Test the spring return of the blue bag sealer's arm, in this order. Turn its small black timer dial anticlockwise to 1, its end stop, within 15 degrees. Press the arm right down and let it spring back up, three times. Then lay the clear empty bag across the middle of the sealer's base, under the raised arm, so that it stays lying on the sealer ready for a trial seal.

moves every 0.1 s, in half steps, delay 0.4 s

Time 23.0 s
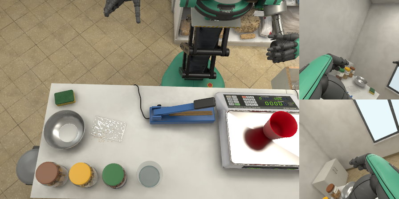C568 R480680407476535409403492522096t515488623i521606624m504606625r487607622l472604602e481707510 L618697392409534522535539585096t515512623i521394624m504394625r487393622l472396602e675769436

hold
Rm500498500
Ri498500500m500481499r500489501l500498501
Ri496500500m500456485r500458494l502476507
Ri495500500m502446462r502437467l506446496
Rm502461457r503451448l507440468
Ri498500500m502484471l504464455
Rl501491466
Rm500499494l500501488
Ri500499500m500500495r500501495l501501494
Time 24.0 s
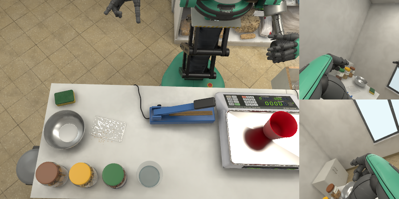C568 R480680407476535409403492522079t515488623i517606624m504559607r488560612l475574609e481707510 L618697392409534522535539585096t515512623i521394624m504394625r487393622l472396602e675769436

R505514496502498495500t500506501i500494501
R512536491504494488500t500511501i500489501
R518558485508490482500t500512501i500486501
R522574479511488477500t500513500i500486500
R525586476513488472500t500512500i500487500
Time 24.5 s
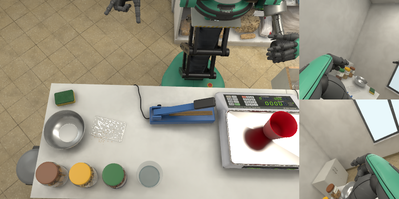C568 R480680407476535409403492522071t515488623i515604624m506543575r490540568l479539561e481707510 L618697392409534522535539585096t515512623i521394624m504394625r487393622l472396602e675769436

R529594474514486469500t500513500i500487500
R531598474515484467500t500513500i500488500
R531598474515484467500t500511500i500495500
R531598474514484469500t500508500i500496500
R531598474514484469500t500506499i500490499m500500499r500500499l500500499e497610441
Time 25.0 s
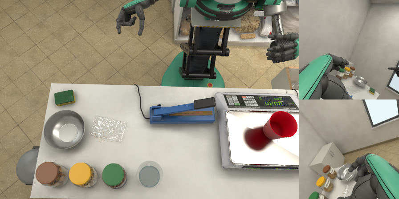C568 R486698402493546411401511513040t515508624i515582625m506544574r490540566l479539560e478714506 L618697392409534522535539585096t515512623i521394624m504394625r487393622l472396602e675769436

R530600472516484468500t500499500i500498500m500500501r500501500l499500500
R528602472516486468500t500505499i500495499m500500501l499500500
R531600474513486467500t500499500i500503500l500500501
R531600474513486467500
R531600474514484469500r500499500l501500500
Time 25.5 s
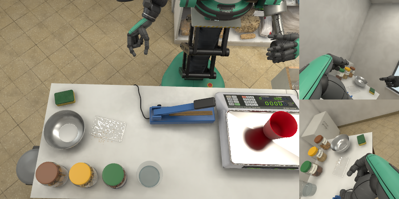C568 R496725396520555419407538503019t515522624i516569625m506543574r490540566l479539559e475736494 L618697392409534522535539585096t515512623i521394624m504394625r487393622l472396602e675769436

R531600474514484469500
R531602474514486469500e518550497
R528602472514486469500
R524604474512488474500
R521604475509490478500
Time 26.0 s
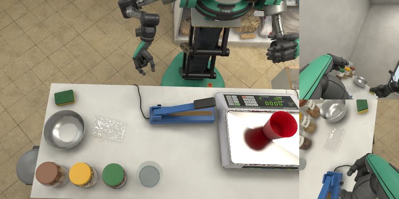C568 R504749390544555429420560498021t515522624i516571625m506543575r490541566l479539560e479756488 L618697392409534522535539585096t515512623i521394624m504394625r487393622l472396602e675769436

R517598477507492485500
R511590479505494490500
R506576483502498495500
R501560487
R499538492
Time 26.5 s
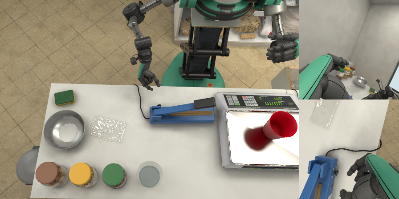C568 R513778383566548443440580498021t515521624i516571625m506543575r490540566l479539560e484770487 L618697392409534522535539585096t515512623i521394624m504394625r487393622l472396602e675769436

hold
hold
hold
hold
hold
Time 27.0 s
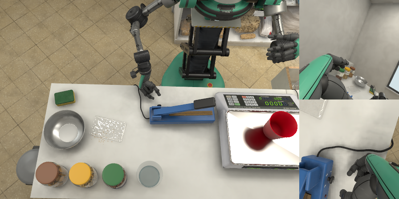C568 R514794379569547445443582498021t515521624i516571625m506543575r490540566l479539560e488776487 L618697392409534522535539585096t515512623i521394624m504394625r487393622l472396602e675769436

R506504483
R513510467
R518514457502502499500
R518516457
R517514466
R513510478
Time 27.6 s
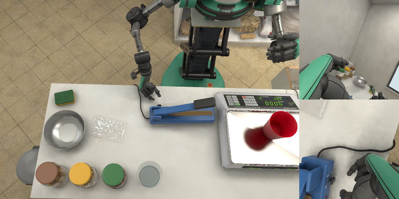C568 R515795377569547445443582498021t515521624i516571625m506543575r490540566l479539560e489776486 L618697392409534522535539585096t515512623i521394624m504394625r487393622l472396602e675769436

R507506489i499502501
hold
Ri499504501
R502504499t500502500i499500500
Rt500504500i499497500
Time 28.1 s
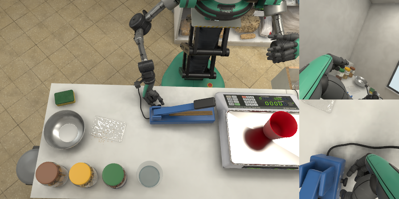C568 R519798368568547444443582499020t515521624i516569625m506543575r490540566l479539560e493778477 L619697392409534522535539585096t515512623i521394624m504394625r487393622l472396602e675769436

Ri500497500
Rt500504500i500496500
Rt500503500i500496500
Rt500503500
Rt500503500i500496500
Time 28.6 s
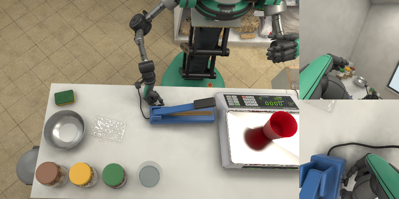C568 R519798368568547444442582499016t515524624i515566625m506543575r490540566l479539560e493778477 L618698392409534522535539585096t515512623i521394624m504394625r487393622l472396602e675769436

Rt500503500i501496500
Rt500504500i501496500
Rt500501500i500499500
Rt500505499i500495498m500500499r500500499l500500499
Rt501510497i501490496m500500497r500500497l500500497
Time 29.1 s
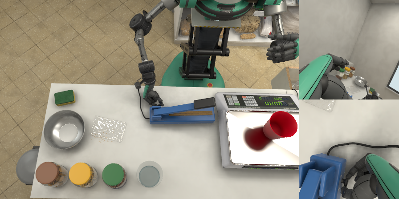C568 R519798368568547444443582499009t515528624i515561625m506543574r490540566l479539560e494778477 L618697392409534522535539585096t515512623i521394624m504394625r487393622l472396602e675769436

R500500500499500503500t501512497i502488496
R500496500499500515500t501510497i502491497m500500497r500500497l501500497
R503494501500500528500t501506499i501495499m500500497r500500497
R503494501499500537500t500505499i500496499m500500497r500500497l501501498
R503496501500500539500m500500497l500501498
R504496500500500539500m500500497r500501498
R504496500499502537500l500501499
R506496500499502537500r499501499
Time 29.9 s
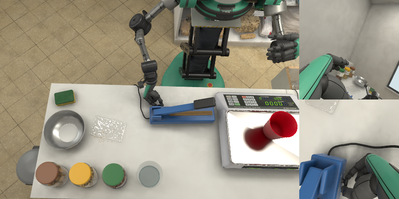C568 R519798368563554444435576498006t515530624i516559625m506544570r490540562l479539556e493777476 L618697392409534522535539585096t515512623i521394624m504394625r487393622l472396602e675769436

R506496500500500539500e503490480
R507496502500500539500i501493498r499501499
R507496502501500536500t500505499i501492498m500501499l500500499
R507496502501500536500t500503499i501494498r500501499
R507496502500500539500t500504499i501492497
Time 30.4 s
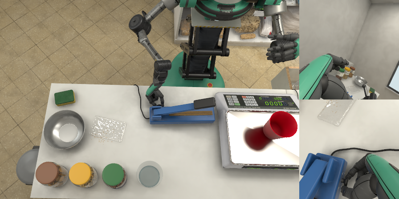C568 R519798368541571443413549498007t515530624i516560625m506544567r490541559l479541553e493775472 L618697392409534522535539585096t515512623i521394624m504394625r487393622l472396602e675769436

R509498501500500539500t501505499i502490497m500500499r500501499
R509498501499500537500t501507498i502489496m500500498r500501499l500500499
R509498501499500537500t501508498i502488496r500501498l500501499
R509496501499500537500t500508498i502486496m500500498
R511496500500500539500t500509497i502486495e514496480
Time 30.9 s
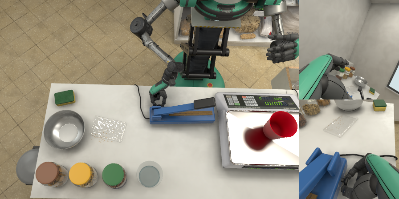C568 R519798368515581443401517498007t515531624i515560625m506545566r490542558l478541552e495774467 L618698392409534522535539585096t515512623i521394624m504394625r487393622l472396602e675769436

R511498500500500539500t500508498
R511498500499500537500t501508498
R511498502499500537500
R511498502500500539500
R513498501500500539500
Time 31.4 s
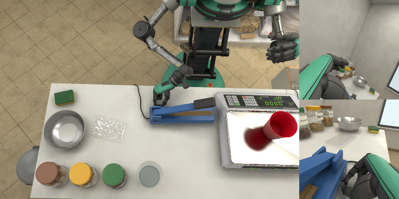C568 R519798368487581443402483498005t515533623i515561626m506545563r490543556l478542551e499774463 L618698392409534522535539585096t515512623i521394624m504394625r487393622l472396602e675769436

R513500501499500537500
R513500501499500537500
R513500501500498539500e513498484
R513500501501498536500
R511500502500500522500
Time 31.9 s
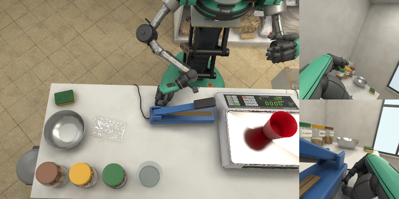C568 R519798368463573442411454498005t515533624i515561626m506545563r490543556l478542551e503775459 L618698392409534522535539585096t515512623i521394624m504394625r487393622l472396602e675769436

hold
R511498502501498502500
hold
hold
R503498501500500500500
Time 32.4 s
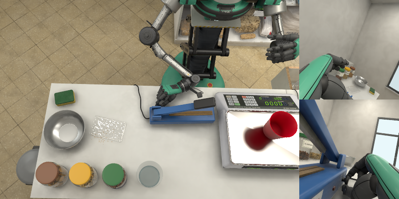C568 R519798368441556442431427499005t515533624i515562626m506545563r490543556l478542551e506775456 L618698392409534522535539585096t515512623i521394624m504394625r487393622l472396602e675769436

hold
hold
hold
R501498502500500500500
hold
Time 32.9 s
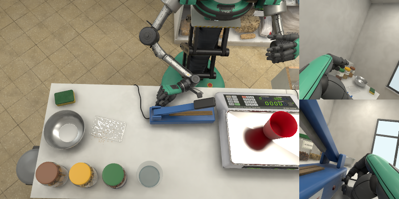C568 R519798368441555441432426499005t515533624i515561625m506545563r490543556l478542551e506775456 L618698392409534522535539585096t515512623i521394624m504394625r487393622l472396602e675769436

hold
hold
R501498502500500500500
hold
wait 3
Rt500505499i501493498
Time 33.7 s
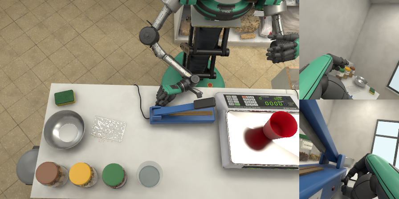C568 R519798368440555441433426499005t516532624i516559625m506545563r490543556l478542551e506775456 L618698392409534522535539585096t515512623i521394624m504394625r487393622l472396602e675769436

Rt500501500i500499500
Rt500499500i500501500
Rt500499500i500501500
Rt500498500i500502500
Rt501497500i500502500
Rt500492500i499510500m500499503r500498502l500499501
Rm500500504r500499504l501497503
Ri500507500m500498506r500499503l500499503
Rm500499507r500499506l501499505
Rt499496501m500500506
Rm500501504r500499505l501499504
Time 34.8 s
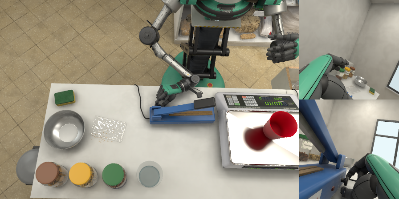C568 R519798368441555441433426499013t516526624i515565626m506544564r490542557l478542552e506775456 L618698392409534522535539585096t515512623i521394624m504394625r487393622l472396602e675769436

R507498506501500497500t499495501r500500502l500500502
R517492523500498496500r500500501
R524480536500498489500t499495500r500500501l500500501e491508516
R522464541500500477500e493522528 L501498502
R515454539501502468500t500501500e499534537
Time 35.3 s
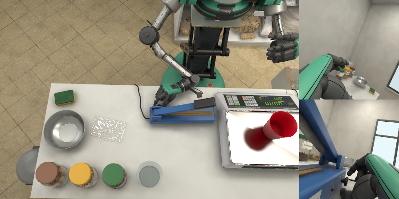C568 R519798368441555441433426499019t516524624i515572626m507543573r490540565l479539558e506775456 L618697392409534522535539585096t515512623i521394624m504394625r487393622l472396602e675769436

R511456534501500468500e507538536
R507468523500500477500t500502500e510530526
R502484512500500487500e507516512
Rt500501500
hold
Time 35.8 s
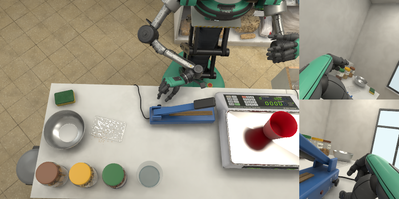C568 R524791376450564442422438498024t515519625i515572626m507544574r490540566l479539560e504779462 L619697392409534522535539585096t515512623i521394624m504394625r487393622l472396602e675768436

hold
Rt503502500i500503500m500500501
Rt525512498i500520499m499499512r500500502l500500501
Rt546533487i503545491m497525544r499505528l500499511
Rt547552471i509559477m497576546r495542553l493519539
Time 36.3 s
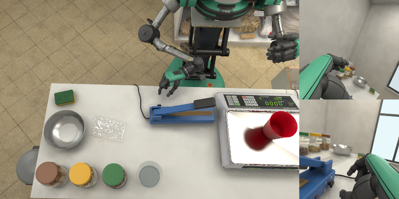C568 R525788380458570442415447498022t515521625i515572626m507544574r490540566l479539560e505783465 L618697392409534522535539585096t515512623i521394624m504394625r487393622l472396602e675769436

Rt523561458m499606510r491595533l483561538
Rt493552460i507520486m501581482r492595499l478580510
Rt485529479i504508492r499553482l488560485
Rt493508495i501504496m500503497l498520489
Rt501492507i495484513m499477515r501498501l502502499
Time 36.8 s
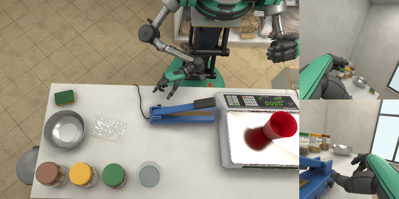C568 R525788380458570442415447498028t563552613i519618617m504572621r488548600l479540578e505783465 L618697392409534522535539585096t515512623i521394624m504394625r487393622l472396602e675768436

Rt495479513i491450528m499435519r502459517l502484510
Rt482468512i492421523m501406487r505415500l510443509
Rt467461501i497429508m503423454r507414464l516426481
Rt467459492i501459498m502463454r505451449l514446459
Rt472459490i501483497r502487465l510481466
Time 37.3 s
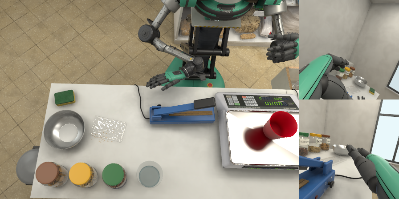C568 R525787380458570442415447498026t562599578i524637604m504643612r483638604l460617591e505783465 L618697392409534522535539585096t515512623i521394624m504394625r487393622l472396602e675768436

Rt473460490i500490498
Rt474460490m500500498r500499496l500500495
R503494501501498502500t473458490i499492498r500500498l500500496
R509482501503490503500t487457485i498494498e503506507
R518468502508482504500t490471496i498497499e502510512
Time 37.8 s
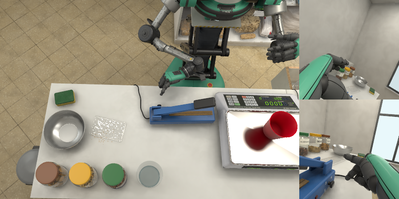C568 R525788380458570442415447498000t551586591i515560627m506543577r490541571l477539565e505783465 L618697392409534522535539585096t515512623i521394624m504394625r487393622l472396602e675768436

R524458502510474505500t495490500e500508513
R527452503510470505500t497496499i498499500e495502508
R528446500513468506500t499498499
R530444500513466506500t499498498i498498499
R532442501513466506500
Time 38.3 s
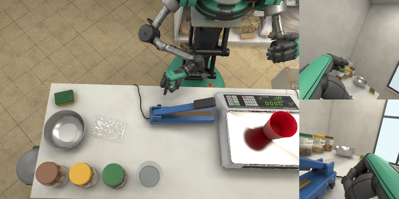C568 R527784380461571441416446491000t529550582i517550625m506543575r490540566l478539560e506784466 L618697392409534522535539585096t515512623i521394624m504394625r487393622l472396602e675768436

R532444501513466506500
R530444501513464506500
R532444499512464504500e486472486
R533446492512466504500
R534450483513466506500
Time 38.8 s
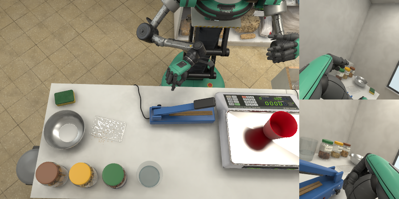C568 R535771380475576440426445461000t525544580i517547624m506543575r490540566l478539560e503782466 L618697392409534522535539585096t515512623i521394624m504394625r487393622l472396602e675768436

R539454473513464506500
R542458465513464506500
R543462456512466504500
R543464450512466504500
R544466447512466504500
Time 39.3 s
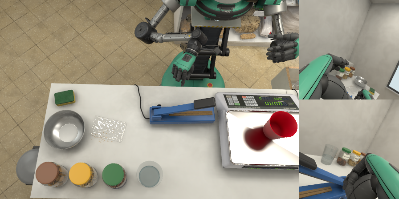C568 R544757378489582443445448435000t525544580i517547624m506543575r490540566l478539560e501775461 L618697392409534522535539585096t515512623i521394624m504394625r487393622l472396602e675768436

R542472446512468504500
R540482447510470505500
R531498452508476504500
R517520460503486501500
R507528472
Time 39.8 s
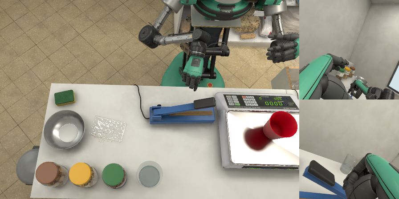C568 R556747367501588452472455415000t525544580i517547624m506543575r490540566l478539560e507769450 L618697392409534522535539585096t515512623i521394624m504394625r487393622l472396602e675768436

R500520487500500500500
hold
hold
hold
R515530499e498510507
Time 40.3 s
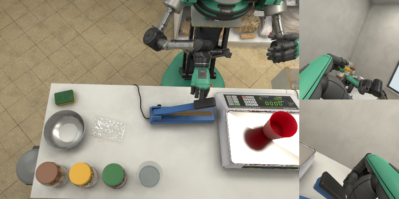C568 R563748356507591458488459409000t525544580i517547624m506543575r490540566l478539560e512766445 L619697392409534522535539585096t515512623i521394624m504394625r487393622l472396602e675768436

R529564498
R538586499
R540590500
R534590500i498502500
R527586498
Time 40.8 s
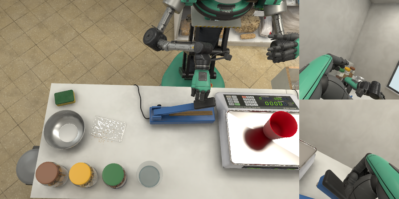C568 R565753356507591458488459409000t525544580i517547624m506543575r490540566l478539560e512767445 L619697392409534522535539585096t515512623i521394624m504394625r487393622l472396602e675768436

R519576499i498503501
R513562500
R506536500
R502520499t498500500
R496490495i499499500e493488492
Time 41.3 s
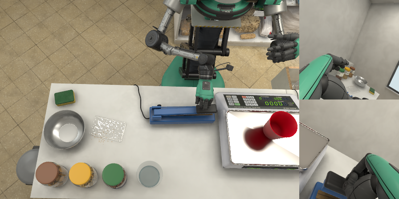C568 R573772356506591458488459410000t525544580i517547624m506543575r490540566l478539560e515776450 L618697392409534522535539585096t515512623i521394624m504394625r487393622l472396602e675768436

R486452492t498500500i500497499
R476416494i500497499
R466402500t499500500
R458400503
R456410502t499500500i500501500
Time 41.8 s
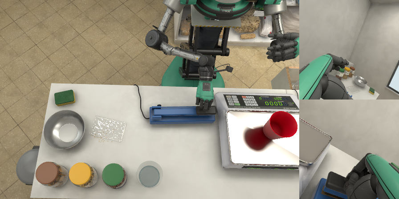C568 R574775356507590458488459410000t523544580i517550625m506543575r490540566l478539560e515778451 L619697393409534522535539585096t515512623i521394624m504394625r487393622l472396602e675769436

R468440499t499500500
R487474499
R508516499
R526550501i500502501e502520510
R537576501e506530515
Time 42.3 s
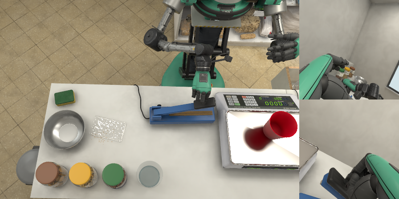C568 R565752356507591458488459410000t522544580i517546624m506543575r490540566l478539560e513769446 L618697393409534522535539585096t515512623i521394624m504394625r487393622l472396602e675769436

R539588500e509536518
R534590500i499502501
R527586498
R519574499
R513560500
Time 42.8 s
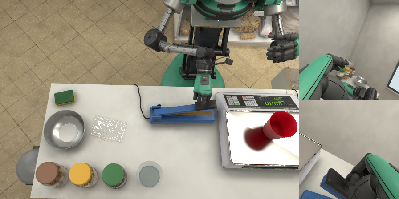C568 R569762356506591458488459409000t521544580i518547624m506543575r490540566l478539560e513771447 L618697393409534522535539585096t515512623i521394624m504394625r487393622l472396602e675769436

R506538500
R502520499
R496490495i500501500
R487452494i500499500
R477416496e490462478
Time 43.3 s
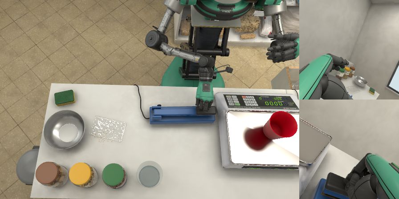C568 R574778356507590457488458410000t521544580i517548625m506543575r490540566l478539560e515778451 L618697393409534522535539585096t515512623i521394624m504394625r487393622l472396602e675769436

R466400500i500501500
R456398502
R456410502
R468440499i499502501
R487474499i499501500
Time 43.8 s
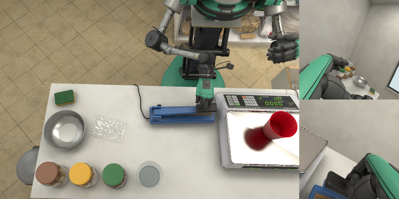C568 R571766355507591458488459410000t521544580i517548625m506543575r490540566l478539560e515775449 L619697392409534522535539585096t515512623i521394624m504394625r487393622l472396602e675768436

R508516499i500502501
R528552500
R537576501i500502501
R539586500
R534590500e505534519
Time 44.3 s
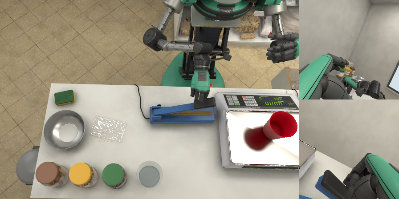C568 R564751355507591458488459409000t521544580i517546624m506543575r490540566l478539560e512767445 L618697392409534522535539585096t515512623i521394624m504394625r487393622l472396602e675768436

R527588498
R519576499
R513560500
R506536500i499499500
R502520499
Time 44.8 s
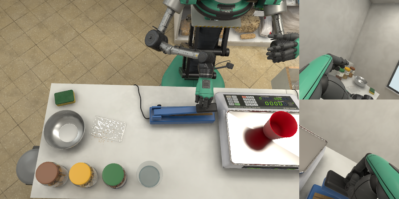C568 R572771356506591458488459410000t521544580i517548625m506543575r490540566l478539560e515775449 L618697392409534522535539585096t515512623i521394624m504394625r487393622l472396602e675768436

R494490496
R487452494i500496499
R475416496i500497499
R466400500i500498499e487456477
R458400503e483452478
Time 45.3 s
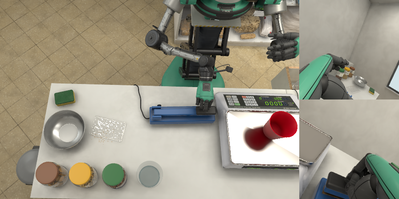C568 R574778356507590457488458410000t521544580i517551626m506543575r490540566l478539560e515779452 L619697393409534522535539585096t515512623i521394624m504394625r487393622l472396602e675769436

R456406502i500497499
R468420501
R482432498i500498499
R487446499i500501500
R483460500i500503501
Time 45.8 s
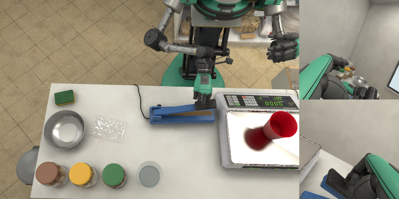C568 R567756356506591458488459410000t521544580i517548624m506543575r490540566l478539560e513770447 L618697393409534522535539585096t515512623i521394624m504394625r487393622l472396602e675768436

R486476503
hold
hold
hold
hold
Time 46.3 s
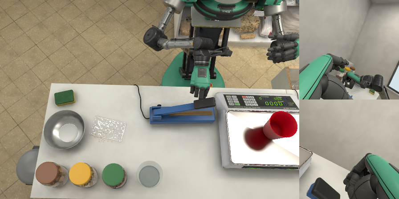C568 R562742355506591458488459409000t521544580i518547624m506543575r490540566l478539560e513763443 L619697392409534522535539585096t515512623i521394624m504394625r487393622l472396602e675768436

Rt499500508i499508502m500500504r500500501
R500498500t498492529i499527504m499503520r500498513l500498505
Rt496468542i501545502m498525542r499507537l500501527
Rt495450532i503542498m499548542r498544552l497525546
Rt497456513i502529495m499556526r498561539l493560536
Rt498474500i503514497m500532509r499550515l493558514
